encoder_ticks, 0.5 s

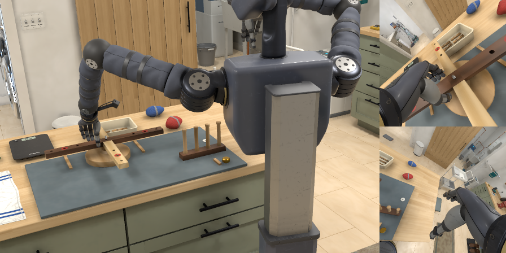R joints 120 27 -80 108 -94 98 -100, 466 -45 1353, 0 0 -100, 100 0 0, 96, tips 15 -12 123, 21 106 124, 4 106 125, -13 107 122, -28 104 102. L joints -48 122 -7 84 9 5 122, 522 565 995, 2 -5 -100, -98 -18 -1, 49, tips 15 -15 124, 21 -79 126, 4 -79 126, -12 -79 122, -28 -81 109. Torso joints 814. Base. Camera -1292 456 1771, 91 -13 -38, -16 -99 -5
3417,2359,1135,3278,983,3165,911,96,15,-12,123,21,106,124,4,106,125,-13,107,122,-28,104,102,1504,3436,1969,3003,2154,2109,3442,49,15,-15,124,21,-79,126,4,-79,126,-12,-79,122,-28,-81,109,814,0,0,2048

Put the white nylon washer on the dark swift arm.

3417,2358,1134,3277,983,3165,911,96,15,-12,123,21,106,124,4,106,125,-13,107,122,-28,104,102,1585,3479,1895,3027,2172,2138,3458,96,15,12,123,21,-106,124,4,-106,125,-13,-106,121,-28,-105,102,814,0,0,2048
